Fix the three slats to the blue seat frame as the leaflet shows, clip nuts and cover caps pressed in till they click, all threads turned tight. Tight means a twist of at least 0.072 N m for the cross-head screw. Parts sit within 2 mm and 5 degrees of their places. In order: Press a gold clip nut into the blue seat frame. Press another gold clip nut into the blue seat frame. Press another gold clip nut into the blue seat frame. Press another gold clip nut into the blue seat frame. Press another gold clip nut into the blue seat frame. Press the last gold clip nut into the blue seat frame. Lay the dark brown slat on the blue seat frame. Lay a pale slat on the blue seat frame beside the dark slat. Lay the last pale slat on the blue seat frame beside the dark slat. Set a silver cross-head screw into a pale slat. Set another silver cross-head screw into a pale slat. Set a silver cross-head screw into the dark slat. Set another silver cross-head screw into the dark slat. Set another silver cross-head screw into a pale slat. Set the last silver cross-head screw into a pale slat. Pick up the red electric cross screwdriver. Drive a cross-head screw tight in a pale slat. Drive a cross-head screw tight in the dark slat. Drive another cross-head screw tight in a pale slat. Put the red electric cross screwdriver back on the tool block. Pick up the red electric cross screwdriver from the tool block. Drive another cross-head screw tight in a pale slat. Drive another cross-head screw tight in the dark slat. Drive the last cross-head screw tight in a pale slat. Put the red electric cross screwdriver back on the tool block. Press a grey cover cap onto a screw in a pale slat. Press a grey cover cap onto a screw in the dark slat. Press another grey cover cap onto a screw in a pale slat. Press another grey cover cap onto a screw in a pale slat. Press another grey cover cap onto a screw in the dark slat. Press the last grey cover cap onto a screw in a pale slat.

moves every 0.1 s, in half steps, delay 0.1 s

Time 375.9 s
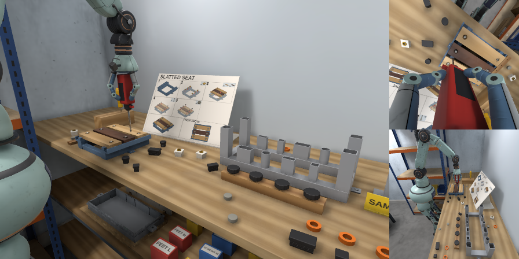C518 R434539463497600503421496561040t500475644i525515645m475515645e395421408

R485498481
R496498494
hold
hold
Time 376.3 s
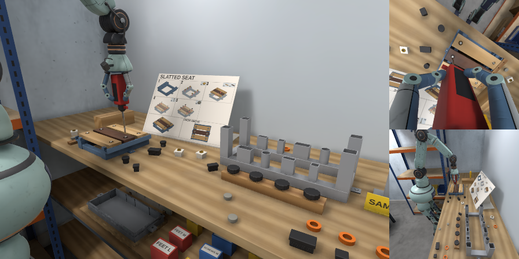C518 R432539460497600503422496562040t500475644i525515645m475515645e393420406

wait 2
R500500500
R500502500
hold
Ri452472454m549472453
